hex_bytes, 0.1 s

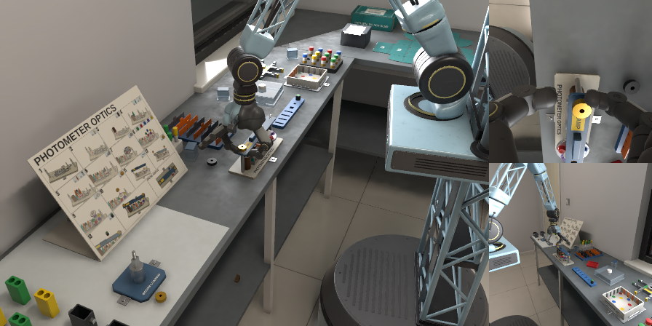R -11 796 1178, -1 100 0, -91 -1 42, 32, tips 0 -28 157, 30 125 157, 0 27 160, -30 124 157. Base. Camera 888, -1 58 82, 100 1 0

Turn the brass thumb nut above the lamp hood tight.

77B7DA801800800800C86800800800800800800800800800800800800800800800
